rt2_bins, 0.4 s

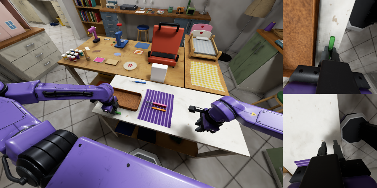R 368 -220 85, 0 0 -100, -100 -2 0, 24. L 333 281 28, 0 0 -100, -100 -5 0, 12. Base. Camera 121 23 596, 57 18 -80, 31 -95 0

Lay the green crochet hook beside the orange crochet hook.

0 128 128 128 128 128 128 190 128 128 151 128 128 128 254 128 128 128
